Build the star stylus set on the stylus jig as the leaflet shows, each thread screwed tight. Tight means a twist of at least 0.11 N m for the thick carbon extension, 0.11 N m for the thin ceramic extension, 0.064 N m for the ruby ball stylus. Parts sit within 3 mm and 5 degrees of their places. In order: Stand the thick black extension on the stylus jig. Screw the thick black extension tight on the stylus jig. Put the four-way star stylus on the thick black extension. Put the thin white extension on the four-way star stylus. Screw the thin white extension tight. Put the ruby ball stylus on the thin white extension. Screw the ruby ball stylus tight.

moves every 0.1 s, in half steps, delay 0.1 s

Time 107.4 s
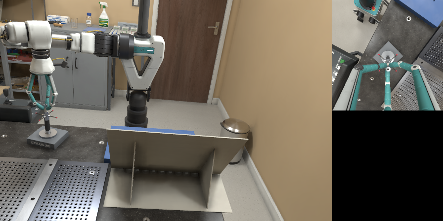C527 R395632492500600500503500400008t500491699i509506698m490506699e342583559

R502498501500634500500
R502498501498640499500
R500498500498642499500
R500498500498640499500i484496495m513495496
R500498500500640500500
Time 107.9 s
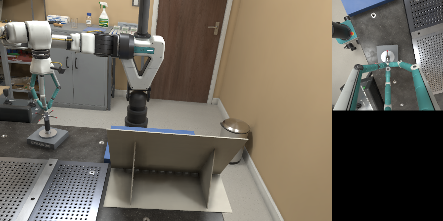C527 R395632492500600500423500436008t500491699i510505698m491506698e342584559

R500500500500640500500
R500500500500640500500
R499498502500640500500
R499498502500640500500
R499500502500640500500i483497494m512494495
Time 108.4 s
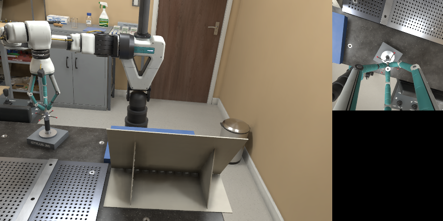C527 R395632492500600500404500527008t500490699i510505699m491506699e342584558

R501500503500640500500
R500498504500640500500
R500498504499640502500
R500498504499640502500
R501498503500640500500
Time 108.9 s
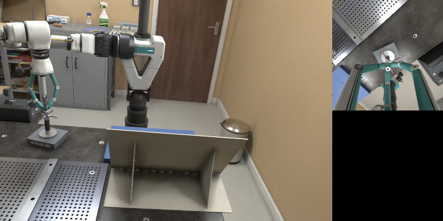C527 R395632491500600500469500595008t500490699i509505698m491505699e342585558

R501498503500640500500
R503498503500640500500
R503498503500640500500
R503498503500640500500
R503498503500640500500t500508497i485495494
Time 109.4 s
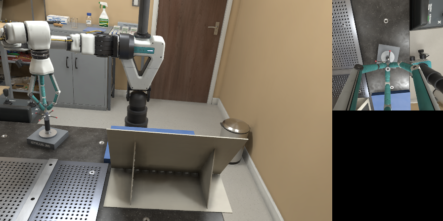C527 R395632491500600500554500584008t500490699i509506698m490505699e342586558

R503498503500640500500
R503498503500640500500
R503498503500640500500
R503498503500640500500
R504498501500632500500t500506498i489497496m510497497
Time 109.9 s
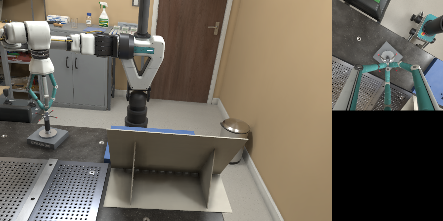C527 R395633492500600500600500492008t500491699i509505698m490505699e342586558

R504498501500600500500t500502499i496499499m503499499
R504498501500554500500t500499500i501500500m499500500
R504498501500484500500t500499500i501501500m499501500
R503496503500422500500t500499500i501502500m498501500
R501496503500380500500t500498500i501502500m498501500
